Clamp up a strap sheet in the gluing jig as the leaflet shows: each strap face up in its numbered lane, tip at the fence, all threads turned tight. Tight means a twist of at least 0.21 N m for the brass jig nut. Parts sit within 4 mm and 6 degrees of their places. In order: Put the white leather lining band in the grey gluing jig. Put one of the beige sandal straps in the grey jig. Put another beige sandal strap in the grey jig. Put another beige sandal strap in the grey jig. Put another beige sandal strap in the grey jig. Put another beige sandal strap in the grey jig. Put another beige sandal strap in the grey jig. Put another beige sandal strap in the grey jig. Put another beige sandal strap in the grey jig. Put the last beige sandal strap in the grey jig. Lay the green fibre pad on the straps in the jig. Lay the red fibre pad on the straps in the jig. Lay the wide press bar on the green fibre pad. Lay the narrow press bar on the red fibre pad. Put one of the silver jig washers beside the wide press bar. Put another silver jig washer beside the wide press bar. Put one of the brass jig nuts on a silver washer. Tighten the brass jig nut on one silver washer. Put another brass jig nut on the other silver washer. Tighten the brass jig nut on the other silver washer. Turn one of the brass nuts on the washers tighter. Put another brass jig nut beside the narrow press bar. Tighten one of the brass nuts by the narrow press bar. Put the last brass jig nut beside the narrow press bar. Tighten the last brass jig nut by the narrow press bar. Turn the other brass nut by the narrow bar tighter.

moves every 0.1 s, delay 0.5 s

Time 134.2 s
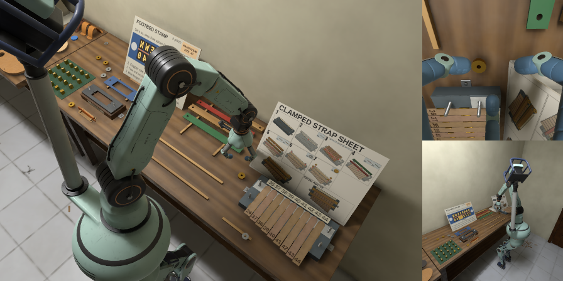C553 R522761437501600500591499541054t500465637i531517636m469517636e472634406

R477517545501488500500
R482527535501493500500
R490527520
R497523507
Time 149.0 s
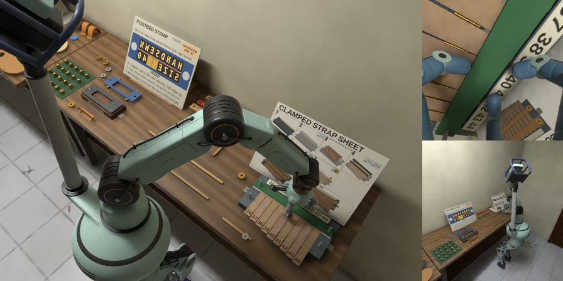C553 R575776385505600508564491576050t500463635i527516632m474517632e506656382

hold
hold
hold
Rt500500501
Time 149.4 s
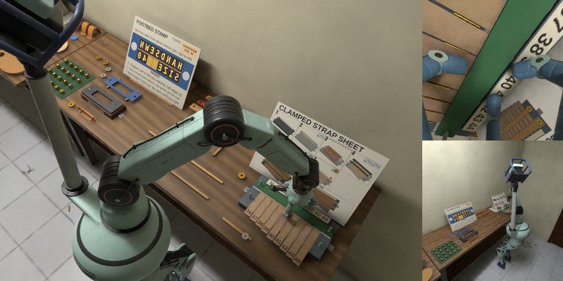C553 R575776384505600508564491576051t500461634i527516632m474517632e506656382

hold
hold
Rt500500501
hold
Rt500501500
hold
hold
hold
Rt500500501
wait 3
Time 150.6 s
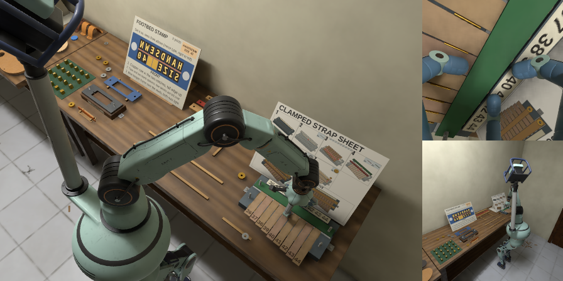C553 R575776384505600508564491576050t500463634i527516632m474517632e506656382

hold
hold
hold
hold
hold
hold
Rt500499500
hold
hold
hold
hold
Rt500499501
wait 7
R500500500
hold
R500499500
hold
Rt500499502i502501503m498501502
Rt500503501i503501504m496501504
hold
Rt500504500
hold
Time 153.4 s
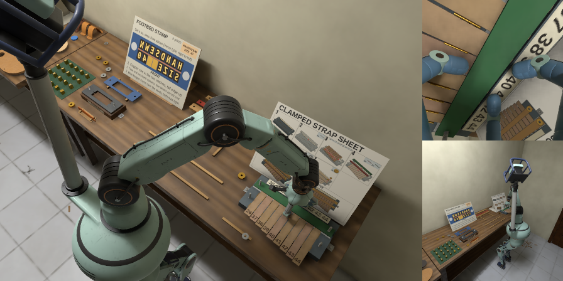C553 R575776384505600508564491576050t500462634i527516632m474517632e506655382

Rt500502500
hold
hold
R500493500t500501499i497498497m503498497
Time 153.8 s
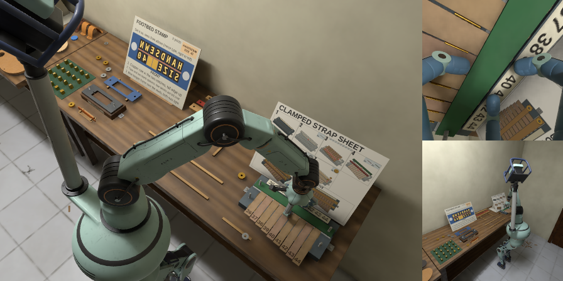C553 R575776384505600508564491576053t500465635i530518636m471518636e506655382

R500484500t500502499i497498499m503498499
R498475502t500508496i488493495m512493495
R493470506t500502498i498499499m502499499
R480474518t500505497i491495494m509494494
R466482531t500498500i504502500m496502500
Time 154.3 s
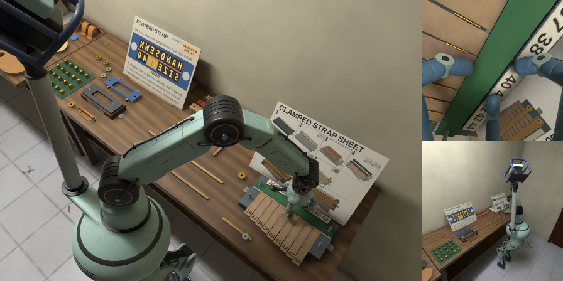C553 R574776384505600508564491576052t500467635i530517636m471518636e506655382

R458491538499500501500
R457497539
R457499539499500502500
R457500539
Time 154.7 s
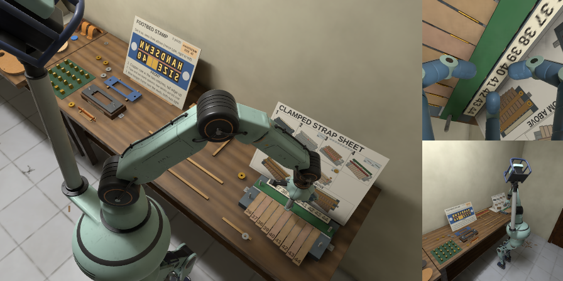C553 R572765387506600508564490576038t500472632i522513632m478513632e498647384

R457500539
R457500540499500501500
R460500543
R465500546500500502500
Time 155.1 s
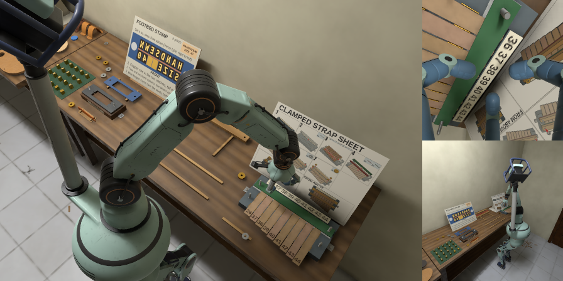C553 R554761403505600507565492576042t500471632i525515632m475515632e486638392

R470500549500500502500
R475500552499499502500
R481500556
R487500557500500501500
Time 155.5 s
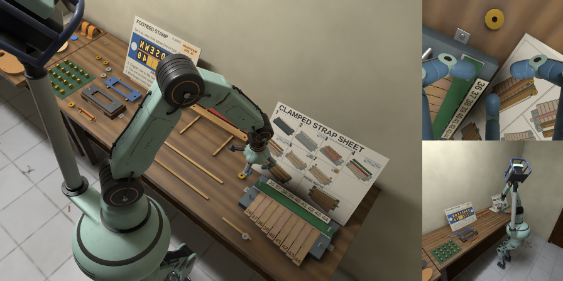C553 R535761420504600504565494576043t500470632i526515632m474515632e476633399

R491500558500500501500
R493500558500500501500
R494500559500500501500
R494501558500500501500
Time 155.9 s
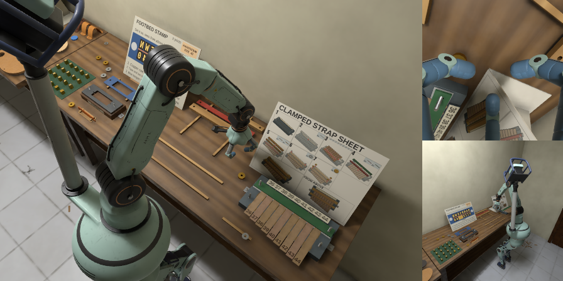C553 R523761442502600503564496577043t500470632i526515632m474515632e472635408

R494503558500500501500
R494507557500500501500
R495517547
R496527536
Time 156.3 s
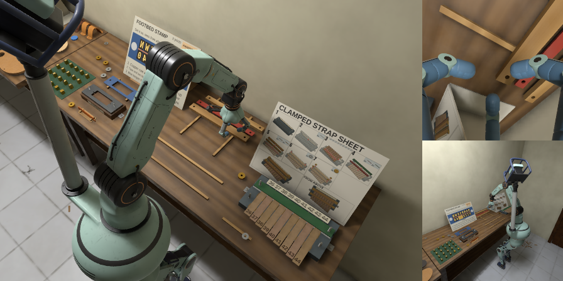C553 R519761468501600501564498576043t500470632i526515632m474515632e473642420

R498527520
R500522506
R501512499
hold
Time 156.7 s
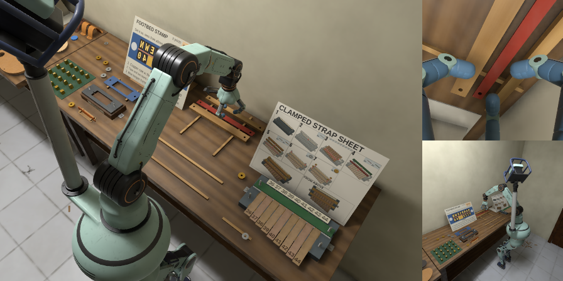C553 R516763493500600500565500576043t500470632i526515632m474515632e475655434

hold
R500500500
R500502500
R500507500
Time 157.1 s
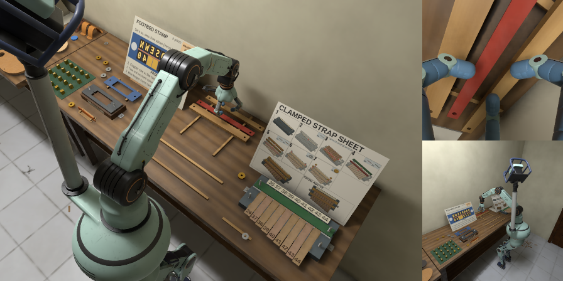C553 R515774500500600500565500576043t500470632i526515632m474515632e476662439

R500513500499499500500
R500517500
R500517501
R500514500
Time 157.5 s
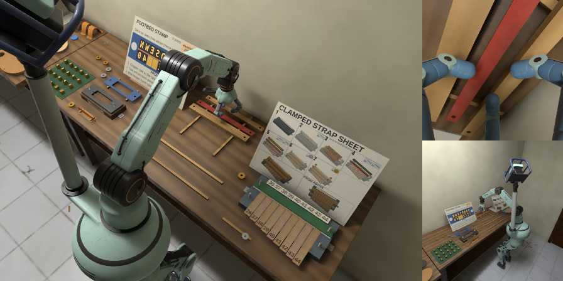C553 R515774500500600500564500576043t500470632i526515632m474515632e476662439

R500511500
R500511500501500500500t500497504
Rt500496505
Rt500495506
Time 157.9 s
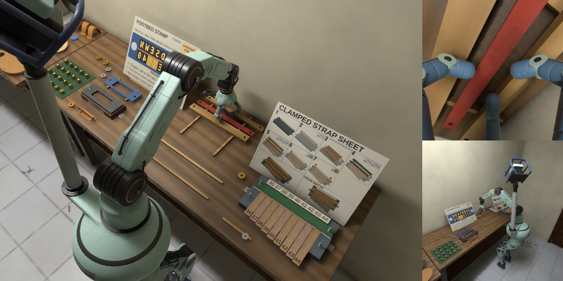C553 R515780500500600499564500577043t500471632i526515632m474515632e477666441

Rt500495507
R500509500t500494508m500500501
R500503500t500494508
R500495500t500493508
